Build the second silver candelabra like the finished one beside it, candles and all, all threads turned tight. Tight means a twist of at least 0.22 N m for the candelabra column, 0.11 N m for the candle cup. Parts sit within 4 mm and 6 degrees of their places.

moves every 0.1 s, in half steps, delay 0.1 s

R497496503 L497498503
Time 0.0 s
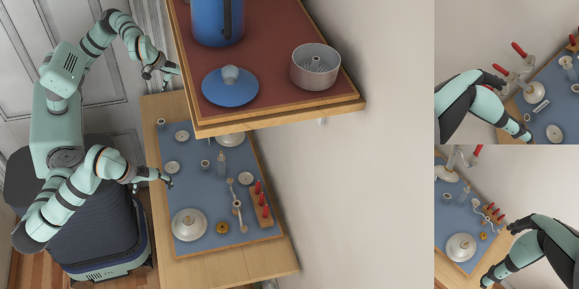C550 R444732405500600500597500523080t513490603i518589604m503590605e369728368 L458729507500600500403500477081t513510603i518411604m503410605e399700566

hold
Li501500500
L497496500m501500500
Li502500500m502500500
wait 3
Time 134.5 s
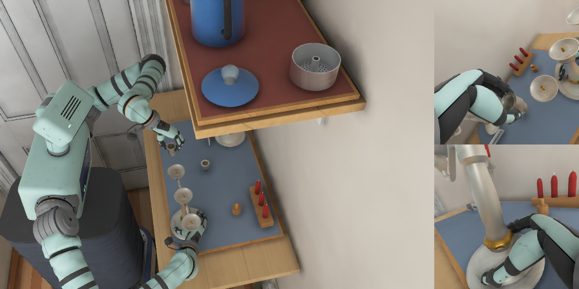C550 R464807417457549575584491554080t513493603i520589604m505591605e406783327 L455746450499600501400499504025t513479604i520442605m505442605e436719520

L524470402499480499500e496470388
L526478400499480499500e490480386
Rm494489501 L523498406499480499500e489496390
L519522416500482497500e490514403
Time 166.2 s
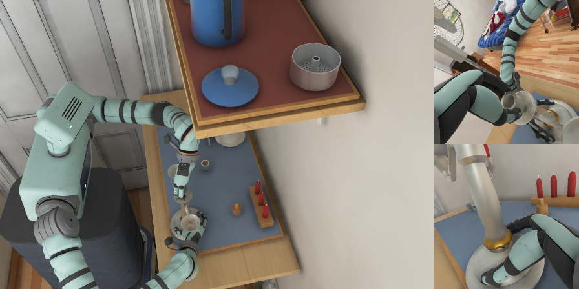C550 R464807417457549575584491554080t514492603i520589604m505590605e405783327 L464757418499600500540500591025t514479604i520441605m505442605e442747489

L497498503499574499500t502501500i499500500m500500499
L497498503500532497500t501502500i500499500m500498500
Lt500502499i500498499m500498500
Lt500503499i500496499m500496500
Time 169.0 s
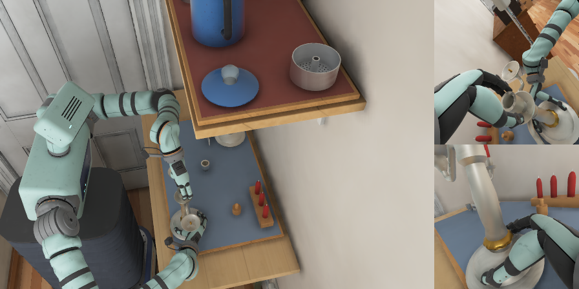C550 R464807417457549576584491554080t514492603i520589604m505590605e405783327 L463757418500600501433500574040t513487605i520435605m506435605e443739504

L500496500499392501500
L499496501500392500500
L499496501499390499500t500496500i500503500m500503500
L499498499499390499500t500494500i500508500m500505500
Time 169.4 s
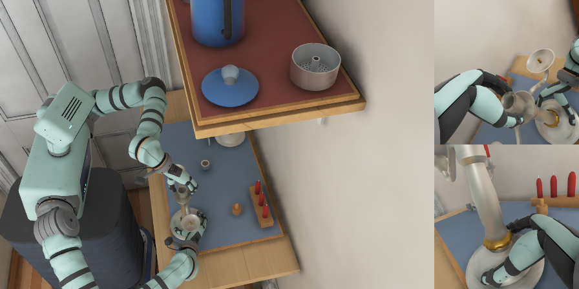C550 R464807417457549576584491554080t514492603i520589604m505590605e406783327 L463757418500600500400500500039t513486605i520435605m506435605e435717493

L499496499500400500500t500494500i500510500m500505500e441450405
L499494501500438500500t500494499i500505500m500505500
L499498501t500494500m500505500
L500498503500500500500t500496499i500503499m500502499
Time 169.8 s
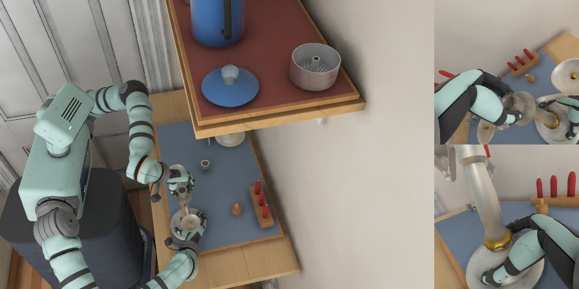C550 R464807416457549576584491554080t514493603i520589604m505590605e406783327 L463757417500600500412500453027t512481605i520441606m506441606e426710480

L500498503500504500500t501488497i499508498m500504498
L499498501500504500500t502481494i498511497m499507497
L499498501500510500500t502480494
L499498501500540500500i498511497m499508497
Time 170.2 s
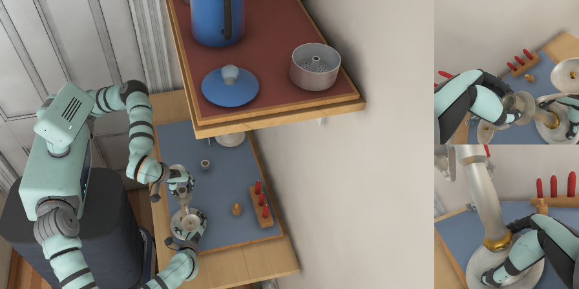C550 R464807416457549575584491554080t514493603i520589604m505590605e406783327 L463757417500600500409500458024t513479604i520443605m505442605e427710481

L499498504500570500500t502480494i499512497
L500498506499584501500t501482494
L500498503499588501500t497479493i499513496m501508497e554578571
L500498500500588500500t495477492i498515496m501508497
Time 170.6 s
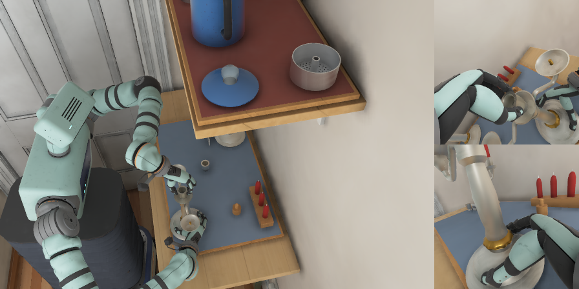C550 R464807417457549575584491554080t514492603i520589604m505590605e405783327 L463757418500600500401500516022t519478604i521442605m504444604e437722496

L500498503500582500500t494475491i498516495m501509497
L499496501500552500500
Lt492477491i498515495
Lt490479492i497513496m501509497
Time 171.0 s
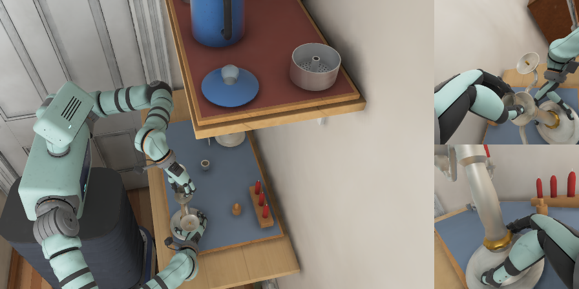C550 R464807416457549576584491554080t514493603i520589604m505590605e405783327 L463757417501600500415501552021t520477604i521444605m504443605e442732502

Lt488482494i498511497m501507498
Lt487483494i498510497
Lt487484494
Lt488485495i498509498m501506498
Lt488486496
Li499508498
Lt489486496m501505498
Rm494488502 Lt489487496
Li499507498
Lt490488496
Li499506498m500505498
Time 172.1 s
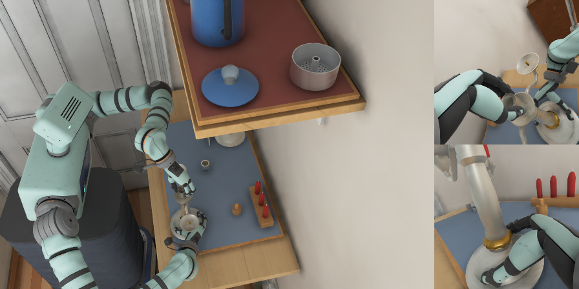C550 R464807417457549576584491553080t514493603i520589604m505590605e405783327 L463757417501600500415501552022t518478604i520444605m505442605e442732502

hold
Lt489486495i499507498m500506498
Lt488483494i499509498m500507498
Rm494487501 Lt488481493i499510497m500509497
Lt488480493
Rt494502500
Lt489481493i498508498m501509497
hold
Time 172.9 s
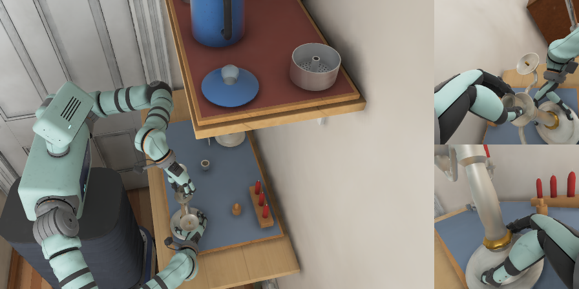C550 R464807417457549576584491553080t514493603i520589604m505590605e405783327 L463757417501600500415501552022t517478604i521445605m505442605e442732502

L503498506t489482494m501508497
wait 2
Lt491484494i499506498m500508497
Lt491485495
Rm495486501 L502498504500500500500m499507498
Lm499508498
Lt491483494m499508497
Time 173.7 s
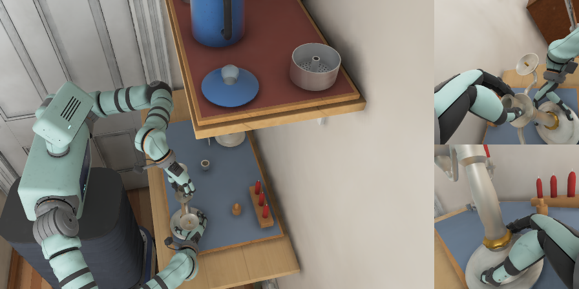C550 R464807417457549576584491554080t515493603i520589604m505590605e406783327 L463757417501600499415501553022t515478604i520446605m506441605e442732503

hold
hold
hold
Rm495485501 Lm500509497
Lt492482494
hold
L503498506
hold
hold
hold
hold
Rm495484501
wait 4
Rt492502500
hold
Rm496484501
Lt494486496i500505499m500508498
Lt497494498i500502499m500503499
L503498506501496501500t500501500i500499500m500499500
Rm495483502 Lt499501500
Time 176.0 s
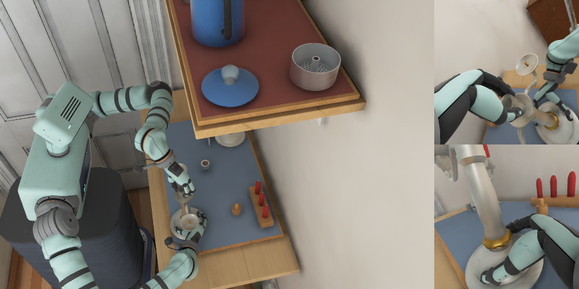C550 R464807417457549576584491554080t515493603i520589604m506590605e406783327 L463757417500600499414501552023t517479604i521445605m506441605e442732502

Lt498501500i499498500m500498500
Rt493503500 Lt498501500i499498500m500498500
R496506499 Lt498503500i500496500m500495500
R496492499m495484501 L499480501500498500500t497507500i500491500m500493500
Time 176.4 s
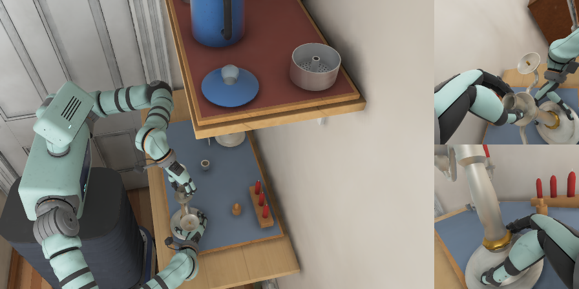C550 R464807417457549576584491553080t514493603i520589604m505589606e405783327 L464756418500600499414500551030t515482605i520441605m506438605e441732503

R497474497 L499454504500496500500t497503499i500496500m499500500
R503462489 L499440527500490500500t498505500i500494500m499497500
R509458479t501499501m498492500 L500440555500486500500t499504500i500496500m499497500
R516462471497502500500t505496501m503508500 L504462583500486500500m500496500e495484564
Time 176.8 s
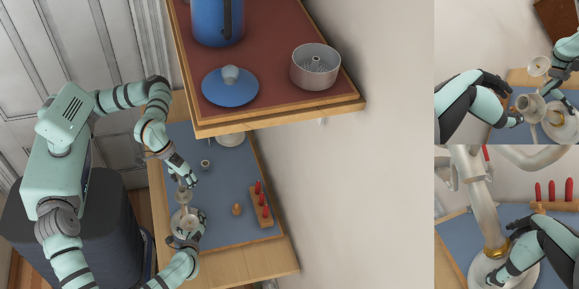C550 R465801413456550575584493554074t508495603i520589604m500575606e406778325 L464746423500600499411500545041t513488605i520434605m505434605e439724506

R519466468494504500500t505495500m504514499e501488496 L507490603500486500500e495504581
R523468464490508502500m505513499e500484494 L510512609501484501500e494514588
R526468461487512502500t501504501i500499501m503501499 L510524606501484501500
R531462450484516502500t501511501i500493501m501491499 L508532602501484501500
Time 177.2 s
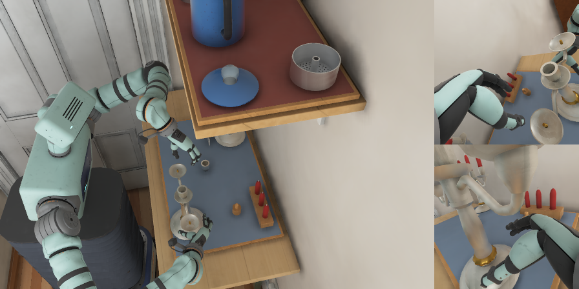C550 R471794405460554574587497549080t512491604i520588605m505587606e405773323 L467747446500600499406501535045t513490605i520432605m506432605e437725526

R537454438482520502500t500515501i500488501m500489500 L508536602501484501500
R542448435479522502500t500512500i500487500m500489500 L508538602501484501500
R548442438479522502500t500510500i500489500m500489500 L508540602501484501500
R551436449479522502500t500505500i500496500m500495500 L508544599501484501500e467538573
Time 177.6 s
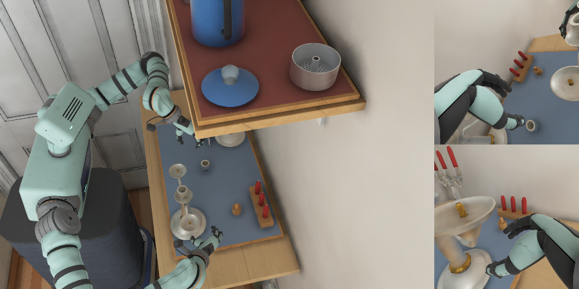C550 R481783391471565571594505534054t513506605i520574605m505573605e405760321 L469756468500600499403500523045t513490605i520432605m506432605e430731545

R553434465479522502500t500504500i500495500m500496500 L508544599500484500500e462542569
R545436502479522502500t500503500i500499500m500499500 L508544599501484499500
R531444543479520502500t500500499 L507546597503484500500
R515460577479522502500t500500499i500499500m500499500 L508546596501484501500
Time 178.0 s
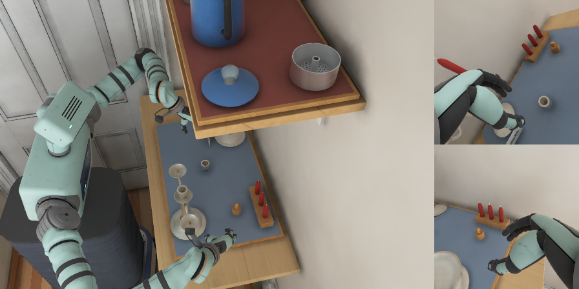C550 R492770390480575563598511518047t513510605i520571605m505570605e412750325 L471766490501600500401501511045t513490605i520432605m506432605e420739561

R501476598477522501500t500504500i500497500m500497500 L508546596500484500500
R490486604477522501500t500500501i501500500m500499500 L508548596500484500500
R486494605479524502500i500499500 L507548595500484500500
R484500604479524502500t500498500 L508548593500484500500
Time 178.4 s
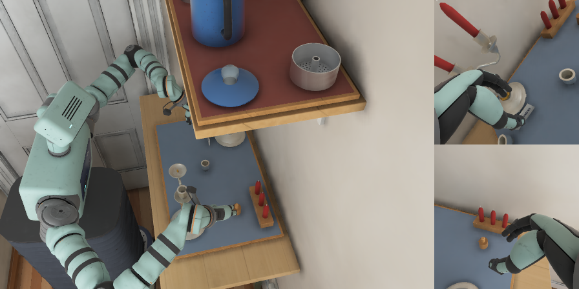C550 R491768412489585552599514498046t513511605i520570605m505568605e424744335 L473777511500600499400500499045t513490605i520432605m506432605e406744572

R482504604479524502500 L508550593503484500500
R480506602479524502500 L507550589503484500500
R479510601479524502500 L507550586500486500500
R477514600479522502500 L505544571500488500500
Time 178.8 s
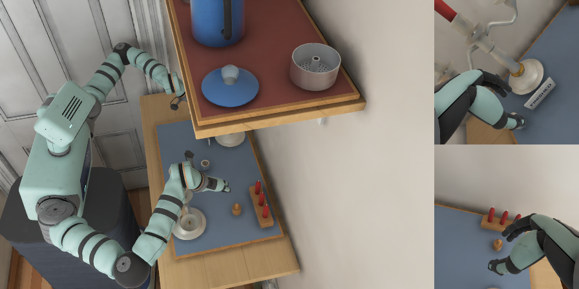C550 R488770434496592538597513478046t513510604i520569605m505569605e437737354 L475789532500600500401500488045t513490605i520432605m506432605e395745578

R477516600479522502500 L503534549501490499500
R477520597479524502500 L501518525
R478526595479524502500 L499504507500498500500
R478532593480522501500
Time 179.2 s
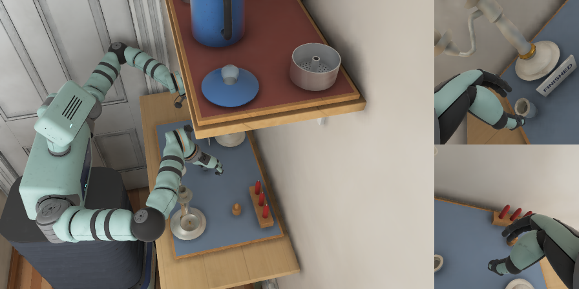C550 R483776456499598522591510460046t513510604i520569605m505569605e445729383 L476795539500600500401500483045t513490605i520432605m506432605e392745579

R478540590480522501500
R479550580479522502500
R482560568480522503500
R487556546484518502500
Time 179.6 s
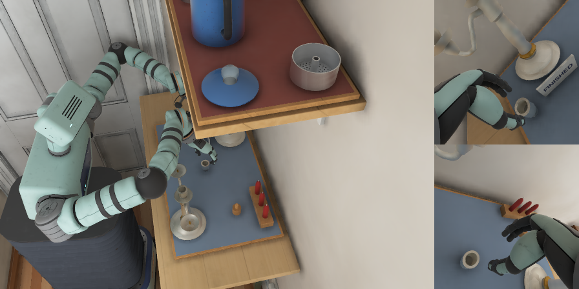C550 R480788474500600505582503443046t513510604i520569605m505569605e442730413 L476795539500600500401500483045t513490605i520432605m506432605e392745579

R492546520490512499500
R494528506496506499500
R496508499
R497498497500500500500
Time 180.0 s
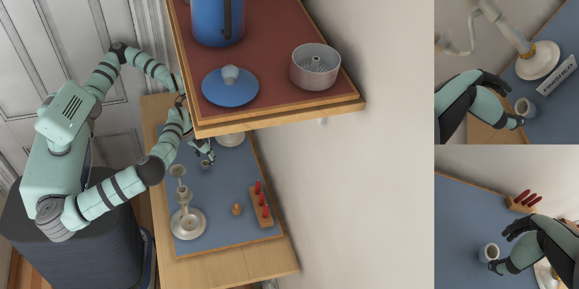C550 R479795477500600500579500438046t513510604i520569605m505569605e440734421 L476795539500600500401500483045t513490605i520432605m506432605e392746579

hold
hold
hold
hold
L497494494
